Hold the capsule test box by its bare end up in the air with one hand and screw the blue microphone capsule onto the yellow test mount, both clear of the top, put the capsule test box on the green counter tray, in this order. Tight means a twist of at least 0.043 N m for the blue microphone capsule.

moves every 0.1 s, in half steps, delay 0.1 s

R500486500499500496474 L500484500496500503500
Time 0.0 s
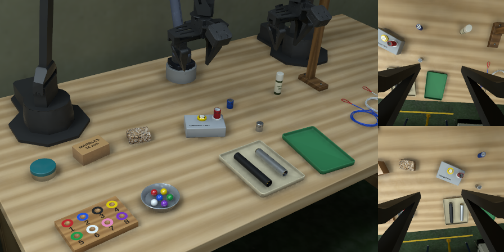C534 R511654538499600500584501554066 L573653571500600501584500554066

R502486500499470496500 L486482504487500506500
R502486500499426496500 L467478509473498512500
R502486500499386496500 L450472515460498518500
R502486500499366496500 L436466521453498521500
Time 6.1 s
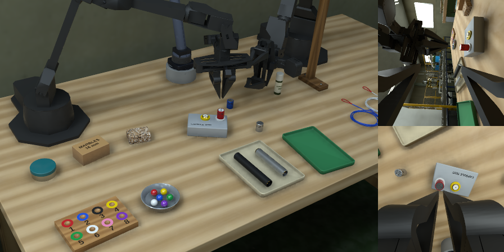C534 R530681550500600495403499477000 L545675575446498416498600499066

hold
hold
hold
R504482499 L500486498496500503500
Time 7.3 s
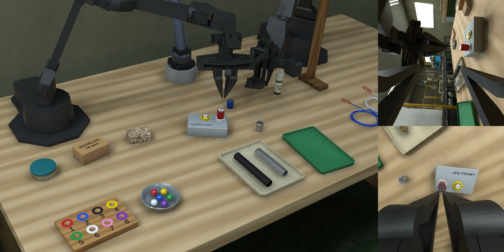C534 R531681549500600495402498479014 L545675575446498416498600499066

R501514506500462500500
R501516506500462500500
R501514506500464500500
R501514504500462500500
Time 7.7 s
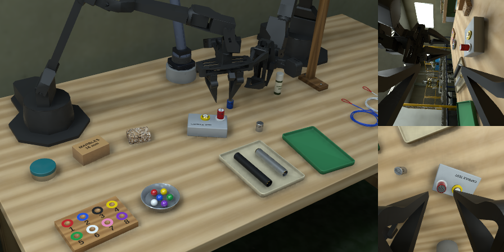C534 R531684550499600495409497458040 L545675575446498416498600499066

R500514502500462500500
R500516502502462500500
R503524504502468500500
R503534504502474500500
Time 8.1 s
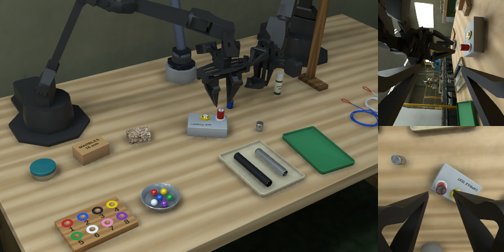C534 R530688550499600495421496439040 L545675575446498416498600499066

R505540503500482498500
R505538503
R503530504
R501520504
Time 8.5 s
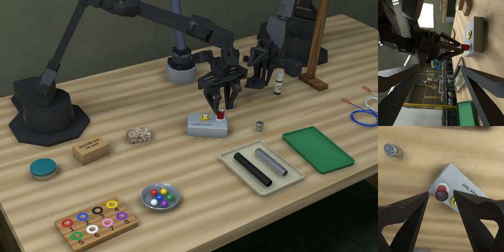C534 R530694550499600495427496432040 L545675575446498416498600499066

R503506504
R507492503501500496500
hold
hold
R506486501499500496460
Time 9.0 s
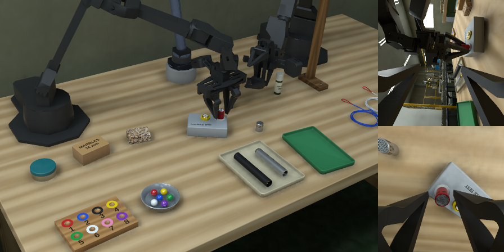C534 R530697551499600495427496432040 L545675575446498416498600499066

hold
hold
hold
hold
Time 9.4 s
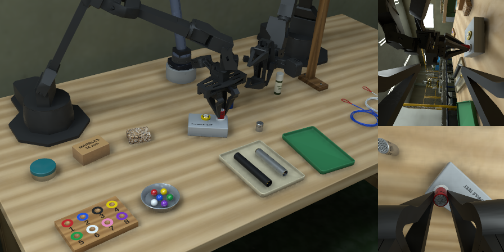C534 R530697551499600495427496432019 L545675575446498416498600499066

hold
R508472501501500494500
R510446501501500490500
R510428501
R512414500500500488500
R514410500
